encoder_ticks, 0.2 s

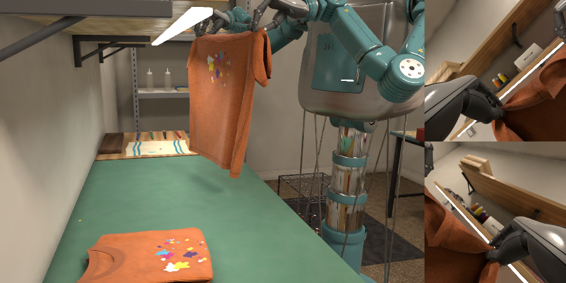R joints 11 56 3 140 29 -54 38, 473 -282 487, 69 13 -71, 70 13 70, 0, tips 16 36 125, 22 51 126, 4 51 125. L joints 46 12 -49 129 -9 -83 42, 483 2 487, 68 -21 -71, -68 21 -71, 0, tips 16 -37 125, 21 -52 126, 5 -49 125. Torso joints 465. Base. Camera 1118 724 414, -55 -80 -24, -83 56 0
2176,2690,2077,3637,2377,1434,2485,0,16,36,125,22,51,126,4,51,125,2570,2188,1491,3521,1948,1106,2530,0,16,-37,125,21,-52,126,5,-49,125,465,0,0,2048

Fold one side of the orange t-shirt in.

2163,2693,2091,3640,2381,1439,2485,0,19,69,110,18,30,116,5,41,120,2571,2183,1487,3523,1944,1100,2529,0,19,-69,110,19,-31,116,5,-39,119,465,-4,-5,2053
